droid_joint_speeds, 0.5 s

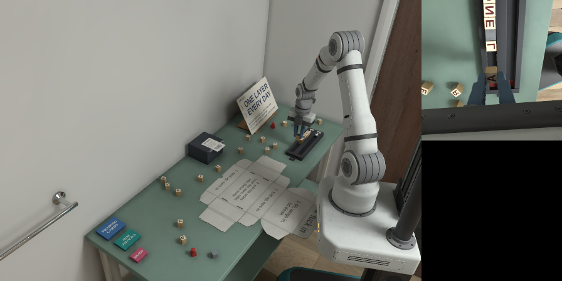R joints 67 33 115 0 32 46, 249 -436 80, 0 2 -100, -92 39 1, 17. Torso joints 516. Base. Camera 365 1089 1123, 15 -79 -59, -98 -19 1

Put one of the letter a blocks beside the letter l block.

[0.05, 0.07, -0.05, -0.01, -0.01, 0.02, 1.00, 0.000, 0.000, 0.000, 0.000]
